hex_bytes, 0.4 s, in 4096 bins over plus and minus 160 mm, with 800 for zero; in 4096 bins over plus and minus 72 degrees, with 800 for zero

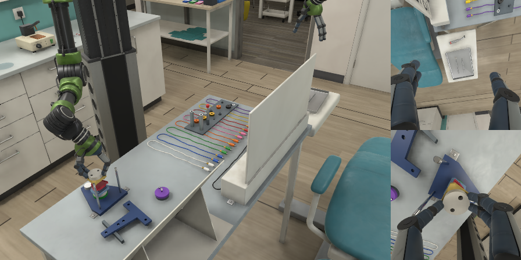R -383 789 932, 0 100 0, -100 0 1, 42, tips 0 -30 145, 12 29 147, -12 29 146. L 504 514 1553, -1 100 0, -63 -1 77, 126, tips 0 75 145, 12 -74 147, -12 -74 147. Base. Camera 909, -2 55 83, 100 3 0

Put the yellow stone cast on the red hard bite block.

8017FB826800800800C7F800800800800800800800800800800800800800800800000800800800800800800800800800800800800
